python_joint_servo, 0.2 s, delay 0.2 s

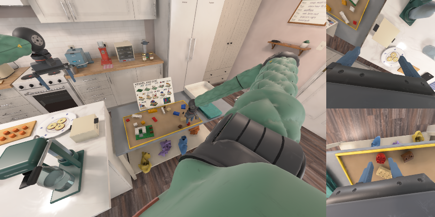R joints 2 95 -51 108 77 -42 35, 420 -704 62, 0 0 -100, 24 97 0, 43. L joints 97 18 -89 75 -84 95 -122, 899 -36 533, 0 0 -100, 0 100 0, 110. Torso joints 865. Camera 123 -66 848, 52 -51 -69, -70 -71 0
right.servo_j([0.036, 1.659, -0.892, 1.881, 1.345, -0.726, 0.610])
right.gripper.move(0.043)
left.servo_j([1.700, 0.310, -1.553, 1.316, -1.471, 1.651, -2.130])
left.gripper.move(0.110)
torso.move(0.865)

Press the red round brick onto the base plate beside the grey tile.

right.servo_j([0.036, 1.636, -0.895, 1.867, 1.318, -0.734, 0.906])
